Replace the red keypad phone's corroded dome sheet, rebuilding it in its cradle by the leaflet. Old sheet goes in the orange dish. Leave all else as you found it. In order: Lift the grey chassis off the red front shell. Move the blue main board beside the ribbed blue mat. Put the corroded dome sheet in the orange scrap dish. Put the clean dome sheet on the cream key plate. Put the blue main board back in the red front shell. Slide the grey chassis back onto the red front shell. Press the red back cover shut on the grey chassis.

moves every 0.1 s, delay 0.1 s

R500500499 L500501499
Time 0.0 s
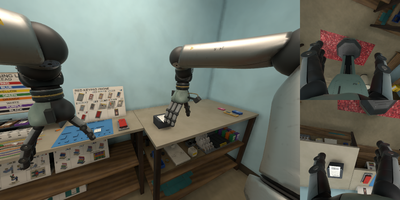C517 R538561365500600499419499441126t500425645i523574647m500574647r477574647e577494301 L435558313500600499581501559126t500576645i523426647m500426647r477426647e430491235 E464517

E510504
E534514
E568527
L500500498 E599539
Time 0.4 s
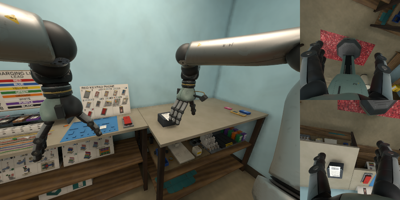C520 R555559359500600499413499452126t500425645i523574647m500574647r477574647e585493292 L446557320500600499588501548126t500576645i523426647m500426647r477426647e432490243 E471520

E619547
E624549
E612544
L499501499 E583533
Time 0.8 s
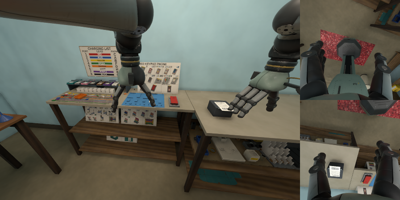C530 R607555323499600500400499494126t500425645i523574647m500574647r477574647e605489249 L492553335499600499600501505126t500576645i523426647m500426647r477426647e446486272 E497530

hold
hold
hold
hold
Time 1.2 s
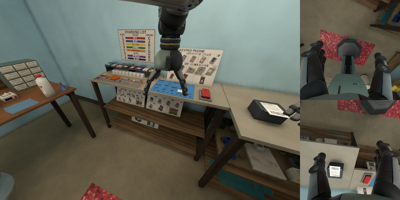C535 R625553298499600500401499517126t500425645i523574647m500574647r477574647e607487226 L516551335499600499599501483126t500576645i523426647m500426647r477426647e457484283 E510535

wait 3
L499500499
R499497499e500497500 L499497499e500497500
R499493499e500492500 L499493499e500492500
R499489499e500488500 L499489499e500488500
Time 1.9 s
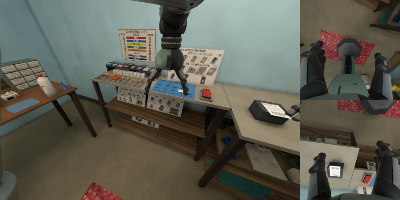C535 R625553298499600500401499517126t500425645i523574647m500574647r477574647e607487226 L516551335499600499599501483126t500576645i523426647m500426647r477426647e457484283 E510535

R498485499e499484500 L499485499e500484500
R499480499e499480500 L499481499e501480499
R499477499e498478501 L499478499e502478498
R499474499e496476502 L499475499e503477496
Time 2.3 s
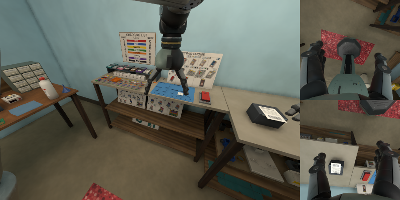C535 R625553298499600500401499517126t500425645i523574647m500574647r477574647e607488225 L516551335499600499599501483126t500576645i523426647m500426647r477426647e457485283 E510535

R499476499e496477502 L499476499e503478497
R499479499e498478501 L498478499e501479499
R499480499e499479501 L499480499e501480499
R499480499e500479500 L499480499e500479500
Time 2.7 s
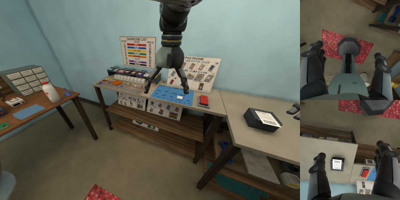C535 R625552298499600500401499517126t500425645i523574647m500574647r477574647e606486226 L516549335499600499599501483126t500576645i523426647m500426647r477426647e458483282 E510535

R498481499e500480500 L499481499e500479500
R498479499e499479501 L499480499e501479499
R499479499e499479501 L499480499e501479500
R499479499e499479501 L498479499e500479500
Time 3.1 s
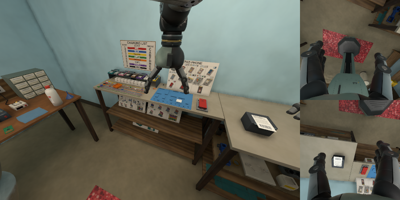C535 R625552298499600500401499517126t500425645i523574647m500574647r477574647e606486226 L516549335499600499599501483126t500576645i523426647m500426647r477426647e458483282 E510535

R499481499e500480500 L498481499e500480500
R499480499e499479501 L499480499e501479499
R499480499e499479501 L499480499e501479500
R499479499e499479501 L499479499e501479499
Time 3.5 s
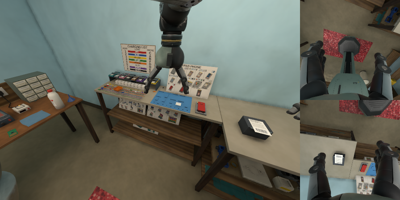C535 R625552298499600500401499517126t500425645i523574647m500574647r477574647e606487226 L516549335499600499599501483126t500576645i523426647m500426647r477426647e458484282 E510535

R499480499e500479500 L499481499e500479500
R498480499e500479500 L499481499e500479500
R499479499e499478501 L499479499e500479500
R499480499e499479501 L499479499e501479500
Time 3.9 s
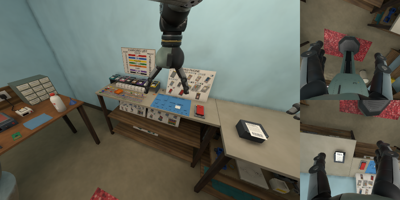C535 R625552298499600500401499517126t500425645i523574647m500574647r477574647e606487226 L516549335499600499599501483126t500576645i523426647m500426647r477426647e458484282 E510535

R499479499e500479501 L499480499e500479500
R499479499e499479501 L498480499e500479499
R499479499e499479501 L498479499e501479499
R498479499e499478500 L499479499e501479500
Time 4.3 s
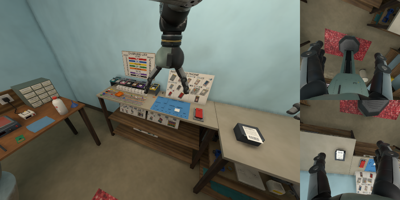C535 R625552298499600500401499517126t500425645i523574647m500574647r477574647e606487226 L516549335499600499599501483126t500576645i523426647m500426647r477426647e458484282 E510535

R498480499e500479500 L499480498e500479500
R499480499e499479500 L499481499e500479500
R499480499e500479500 L499480499e500479500
R499483499e502480500 L499483499e499480502
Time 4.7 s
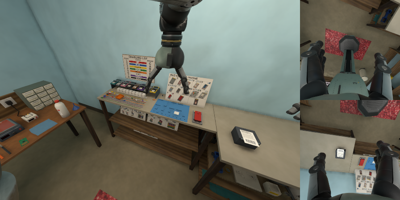C535 R625552298499600500401499517126t500425645i523574647m500574647r477574647e606487226 L516549335499600499599501483126t500576645i523426647m500426647r477426647e458484282 E510535

R499486499e504482499 L498487499e497482504
R499490499e502487499 L498491499e498487503
R498495499e500494500 L499495499e500494500
hold
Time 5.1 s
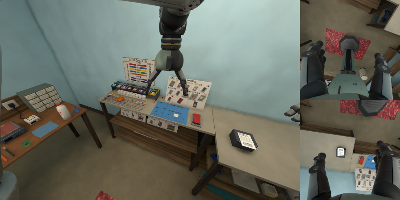C535 R625554298499600500401499517126t500425645i523574647m500574647r477574647e607487225 L516551335499600499599501483126t500576645i523426647m500426647r477426647e457484284 E510535

hold
hold
hold
B501500499
B506502496
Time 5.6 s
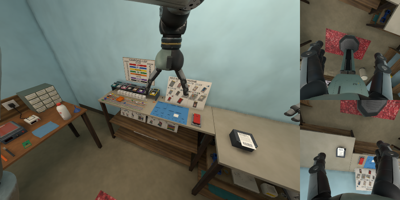C535 R625554298499600500401499517126t500425645i523574647m500574647r477574647e607487225 L516551335499600499599501483126t500576645i523426647m500426647r477426647e457484284 E510535

B513504491
B520506486
B527507482
B534509478
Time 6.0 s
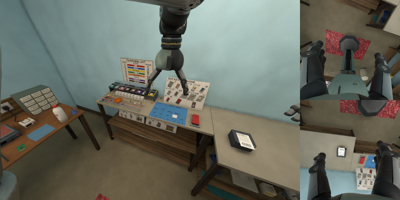C535 R625553298499600500401499517126t500425645i523574647m500574647r477574647e607487227 L516551335499600500599501483126t500576645i523426647m500426647r477426647e458484286 E510535

B539510474
B545511470
B548512467
B552513464
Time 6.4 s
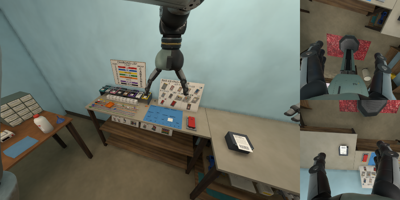C535 R625553298499600500401499517126t500425645i523574647m500574647r477574647e608487226 L516551335499600499599501483126t500576645i523426647m500426647r477426647e457484284 E510535

B555514463
B558514461
B557514461
B559515460
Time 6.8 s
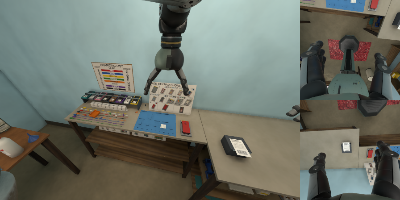C536 R625553295499600499401499517126t500425645i523574647m500574647r477574647e607486219 L516551333499600499599501483126t500576645i523426647m500426647r477426647e455482278 E510535

B556514462
B556514462
B553513464
B550512467
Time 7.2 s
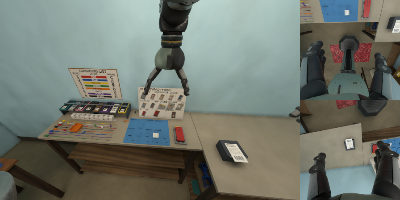C536 R625553295499600500401499517126t500425645i523574647m500574647r477574647e607486220 L516550332499600500599501483126t500576645i523426647m500426647r477426647e455482279 E510535

B545511470
B540511473
B533509477
B528507481
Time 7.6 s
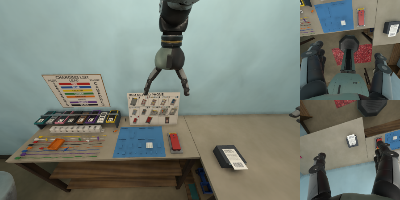C536 R625553294499600500401499517126t500425645i523574647m500574647r477574647e607486218 L516550331499600499599501483126t500576645i523426647m500426647r477426647e454482278 E510535

B521506485
B513504491
B507502495
hold
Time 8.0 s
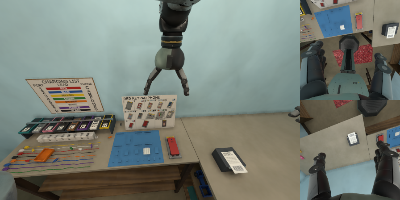C536 R625552295500600500401500517126t500425645i523574647m500574647r477574647e609486220 L517550332499600499599500483126t500576645i523426647m500426647r477426647e458482280 E510535

hold
L500500497
hold
hold
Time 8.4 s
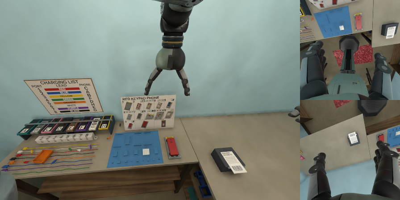C536 R625553296499600500401499517126t500425645i523574647m500574647r477574647e608486221 L517550332499600499599501483126t500576645i523426647m500426647r477426647e457482280 E510535

hold
hold
hold
hold
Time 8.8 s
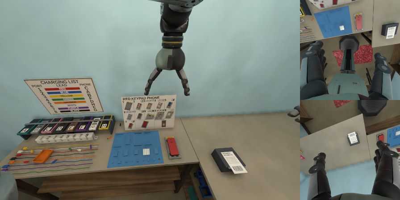C536 R626553296499600500401499517126t500425645i523574647m500574647r477574647e608486221 L517551333499600499599501483126t500576645i523426647m500426647r477426647e457482280 E510535

E501500
E512510
E535531
E558552
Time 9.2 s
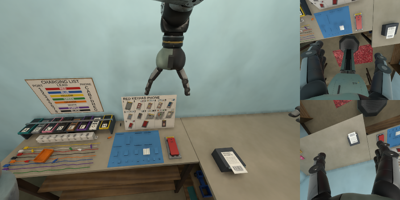C537 R627552293499600500402500519126t500425645i523574647m500574647r477574647e608486219 L519550332499600499598501481126t500576645i523426647m500426647r477426647e459482281 E511536

E566559
E551546
hold
hold
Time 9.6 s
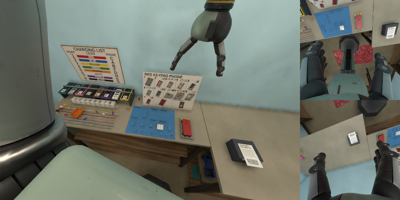C549 R639548262499600500409499542126t500425645i523574647m500574647r477574647e603481195 L544545327499600500590501457126t500576645i523426647m500426647r477426647e473477292 E525549

hold
hold
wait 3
Li500497499r500497499
Li500488494r500488494
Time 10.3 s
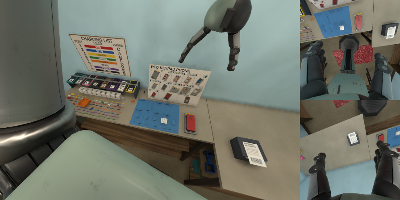C551 R640547259499600500410500545126t500425645i523574647m500574647r477574647e602481193 L546545326499600500589501455126t500576645i523425646m500426647r477425646e474477293 E527550

Li500482490r500482490
Li500481489r500481489
Li500486491r500486491
Li500489492r500489492
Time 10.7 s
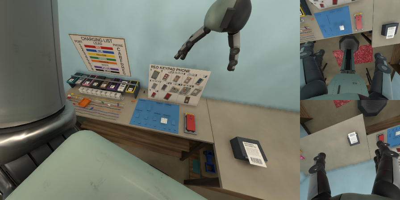C551 R640547259499600500410500545126t500425645i523574647m500574647r477574647e602481193 L546545326499600500589501455126t500576645i523406636m500426647r477406636e474477293 E527550

Li500493494r500493494
hold
Li500498498r500498498
hold
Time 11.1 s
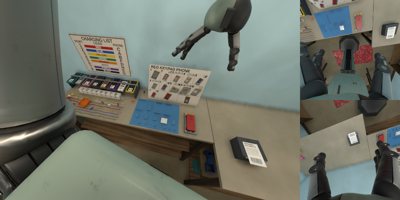C551 R640547259499600500410500545126t500425645i523574647m500574647r477574647e602481193 L546545326499600500589501455126t500576645i523398629m500426647r477398629e474477293 E527550

R502500496501501500500
R503499494502501500500
R504499492502502500500
R505498490503503500500
R507498488504504500500e501503492
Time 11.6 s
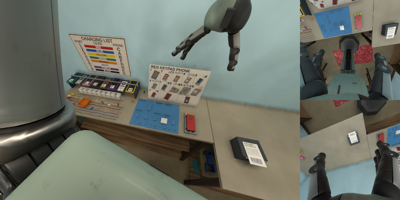C551 R641547258499600502411499546126t500425645i523574647m500574647r477574647e602481190 L546545326499600500589501455126t500576645i523398629m500426647r477398629e474477293 E527550

R508498486505505500500e501503488
R508498484506505501500e502505486
R509499483507505501500e503508483
R509501482507506501500e504511481
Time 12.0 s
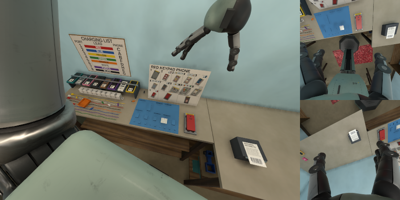C551 R644546252499599511415494552126t500425645i523574647m500574647r477574647e603485180 L546545326499600500589501455126t500576645i523398629m500426647r477398629e474477293 E527550

R509504480507507502500e505513479
R509511479507509504500e508517477
R507525477506513509500e513524476
R501545475503518516500e520533478
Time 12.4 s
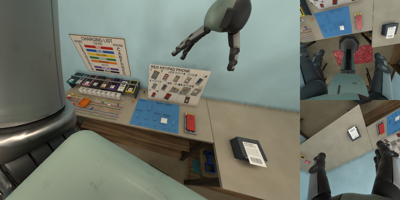C551 R647548246497598520421486559126t500425645i523574647m500574647r477574647e604490170 L546545326499600500589501455126t500576645i523398629m500426647r477398629e474477293 E527550

R492562476499521522500e526538483
R481572480494522525500e529541489
R470575485491521527500e530545494
R461573489489518528500e530548499
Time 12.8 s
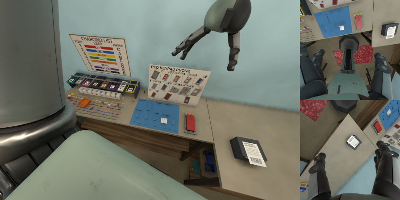C551 R643572238475594523449467579126t500425645i523574647m500574647r477574647e613507160 L546545326499600500589501455126t500576645i523398629m500426647r477398629e474477293 E527550

R459566495489512525500e529548504
R462560502493506519500e528552509
R471552511499500512500e525553510
R482542519504494505500e523549515
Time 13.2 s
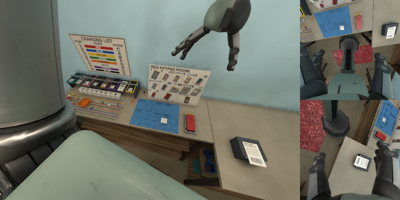C551 R624603237445581517479466592126t500425645i523574647m500574647r477574647e626533159 L546545326499600500589501455126t500576645i523398629m500426647r477398629e474477293 E527550

R485537524506491502500e522546520
R485533528507490500500e520541523
R484531531507488498500e519537531
R483528532507487497500
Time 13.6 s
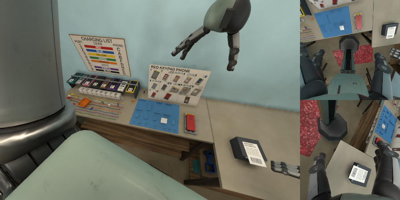C551 R617617247440578517470458586126t500425645i523574647m500574647r477574647e632546165 L546545326499600500589501455126t500576645i523398629m500426647r477398629e474477293 E527550

R482524533506487496500
R482521532505486494500e515522540
R483518531505486493500e514512543
R485516532505485491500e512507547
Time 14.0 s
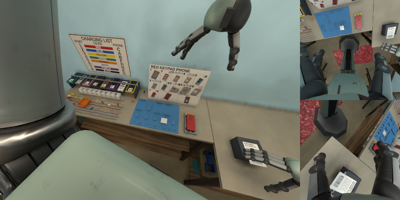C551 R609628262442581511449454573126t500425645i523574647m500574647r477574647e639557182 L546545326499600500589501455126t500576645i523398629m500426647r477398629e474477293 E527550

R487514530504485490500e510503548
R491511525504486489500e508498544
R495507523504486489500e505492542
R498505521503487488500e504488542
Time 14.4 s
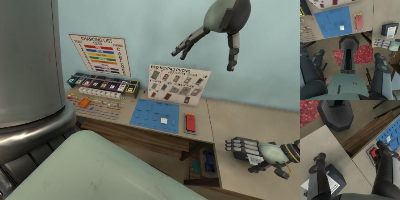C551 R605634273452588505430458558126t500425645i523574647m500574647r477574647e642558195 L546545326499600500589501455126t500576645i523398629m500426647r477398629e474477293 E527550

R501504519503488488500e500486538
R503502517502489488500e500484536
R506500515502489487500e498482534
R508498513502491488500e497482529
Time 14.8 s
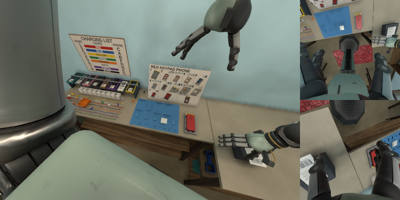C551 R606635283470595500412473540126t500425645i523574647m500574647r477574647e642549212 L546545326499600500589501455126t500576645i523398629m500426647r477398629e474477292 E527550

R510497511502492489500e495482527
R511497509501492489500e495483526
R511497508501493490500e494484524
R510496507501495491500e494486521
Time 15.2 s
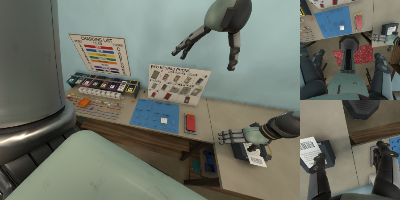C551 R610635288485599499405486529126t500425645i523574647m500574647r477574647e641544219 L546545326499600500589501455126t500576645i523398629m500426647r477398629e474477293 E527550

R509496505501496492500e495487516
R508496503501497494500e495488514
R506497501500497496500
R504498501500498497500
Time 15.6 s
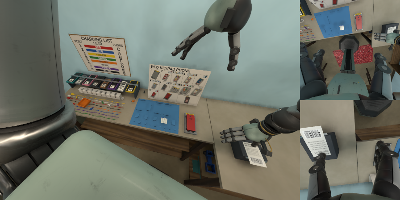C551 R614633291496600500403496522126t500425645i523574647m500574647r477574647e639538223 L546545326499600500589501455126t500576645i523398629m500426647r477398629e474477293 E527550

R502499500
hold
hold
hold
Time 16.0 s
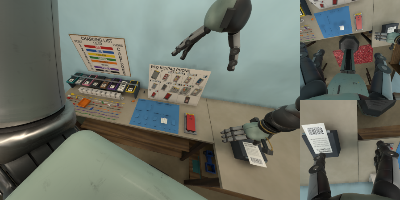C551 R615632292499600500402499521126t500425645i523574647m500574647r477574647e639537224 L546545326499600500589501455126t500576645i523398629m500426647r477398629e474477293 E527550

hold
hold
R500501497
hold
R501500497
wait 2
